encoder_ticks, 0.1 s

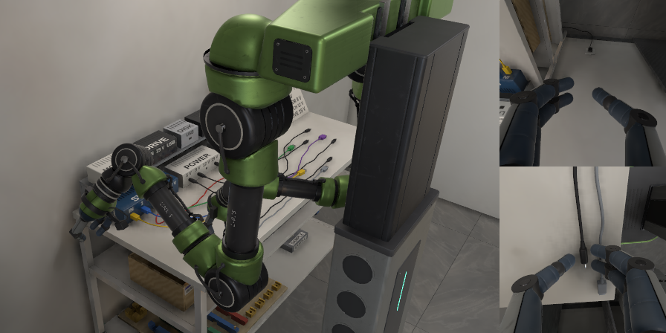R joints -39 -19 118 -23 -66 -136, 349 -39 811, 0 8 -100, -100 -1 0, 20, tips 0 -19 146, 12 18 147, -12 18 147. L joints -3 -4 129 -41 -99 -95, 493 275 971, 43 -1 -90, 1 100 0, 24, tips 0 21 145, 12 -20 147, -12 -20 147. Torso joints 642. Base. Camera -384 870 1764, 49 -70 -51, -81 -59 3
1600,1828,3395,1787,1301,501,20,0,-19,146,12,18,147,-12,18,147,2017,2007,3514,1578,925,968,24,0,21,145,12,-20,147,-12,-20,147,642,0,0,2048

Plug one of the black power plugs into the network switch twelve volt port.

1599,1826,3365,1781,1334,514,13,0,-14,146,12,14,147,-12,13,147,2017,2006,3514,1578,925,968,24,0,21,145,12,-20,147,-12,-20,147,642,0,0,2048
